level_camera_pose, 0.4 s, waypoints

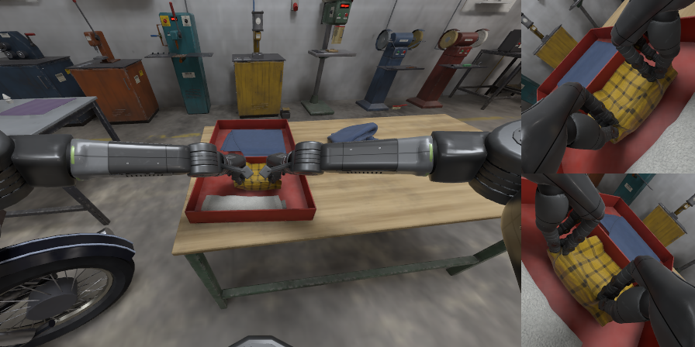R 42 419 438, -7 99 14, -40 -16 90, 0, tips 15 42 124, 22 51 126, 7 52 126, -13 48 122, -28 48 110. L -70 419 434, 6 99 15, -35 16 -92, 0, tips 15 -39 125, 21 -52 126, 5 -52 126, -13 -47 121, -28 -49 109. Base. Camera 1271, 0 67 74, 100 0 0
R511605359493599514460484590000t500500500i500500500m500500500r500500500l500500500 L483605359506599515465516408000t500500500i500500500m500500500r500500500l500500500 B500500500

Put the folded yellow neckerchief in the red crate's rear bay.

R511606359493599514460484590000t506541474i495473486m498487493 L482606358506599515465516408000t506455473i497527487m500512493l500499500
